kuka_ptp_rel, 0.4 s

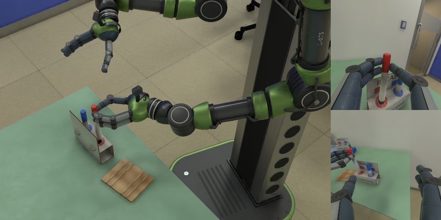R joints 26 -9 105 74 -105 14, 498 -182 200, 75 55 -35, 60 -80 3, 126, tips 0 -75 145, 12 74 147, -12 74 147. L joints -18 -18 96 108 -35 -21, 522 31 180, 98 -19 0, -19 -98 0, 11, tips 0 14 144, 12 -14 146, -12 -14 146. Torso joints 716. Base. Camera 645 835 1047, -25 -63 -73, -93 37 0

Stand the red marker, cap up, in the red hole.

R: GRIP(125.8)
L: PTP_REL {A1 0.50, A2 1.23, A3 -3.47, A4 3.31, A5 -1.37, A6 -4.10}
L: GRIP(0.0)
